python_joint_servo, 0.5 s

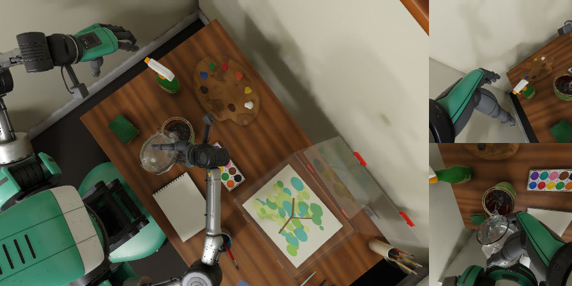R joints 126 25 -94 77 -39 90 -87, 484 43 979, -72 63 -28, 27 -12 -96, 96, tips 15 -8 124, 21 107 124, 4 109 125, -13 108 121, -28 99 105. L joints 153 52 -85 86 94 -101 34, 535 266 1174, 0 0 -100, -100 0 0, 96, tips 15 12 123, 21 -106 124, 4 -106 125, -13 -107 122, -28 -104 102. Torso joints 107. Camera 570 -90 1980, 5 5 -100, 80 -60 1
right.servo_j([2.206, 0.439, -1.641, 1.347, -0.679, 1.577, -1.521])
right.gripper.move(0.096)
right.move_thumb(0.015, -0.008, 0.124)
right.move_index(0.021, 0.107, 0.124)
right.move_middle(0.004, 0.109, 0.125)
right.move_ring(-0.013, 0.108, 0.121)
right.move_little(-0.028, 0.099, 0.105)
left.servo_j([2.677, 0.916, -1.490, 1.495, 1.640, -1.764, 0.589])
left.gripper.move(0.096)
left.move_thumb(0.015, 0.012, 0.123)
left.move_index(0.021, -0.106, 0.124)
left.move_middle(0.004, -0.106, 0.125)
left.move_ring(-0.013, -0.107, 0.122)
left.move_little(-0.028, -0.104, 0.102)
torso.move(0.107)

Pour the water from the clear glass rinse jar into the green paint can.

right.servo_j([2.198, 0.414, -1.646, 1.307, -0.642, 1.612, -1.464])
right.gripper.move(0.086)
right.move_thumb(0.017, 0.039, 0.125)
right.move_index(0.020, 0.079, 0.129)
right.move_middle(0.004, 0.092, 0.127)
right.move_ring(-0.012, 0.102, 0.123)
left.servo_j([2.678, 0.917, -1.490, 1.497, 1.640, -1.764, 0.590])
